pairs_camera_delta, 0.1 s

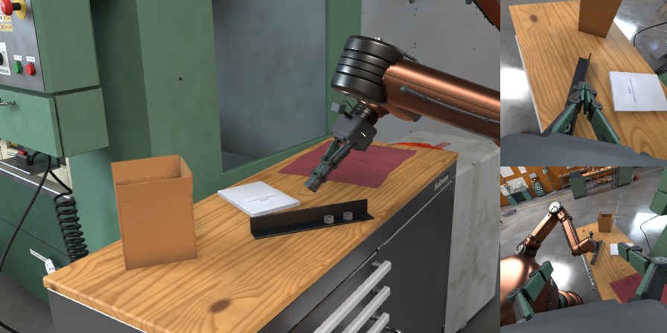R 468 -416 1381, -60 66 -45, -72 -21 66, 138. L 150 37 1296, -60 80 1, -30 -24 92, 2. Camera 539, -4 -95 -30

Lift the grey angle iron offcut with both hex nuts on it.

L: position x=+5 y=+12 z=+6 rotation rx=+2.0 ry=+1.3 rz=-0.9 grip=+38
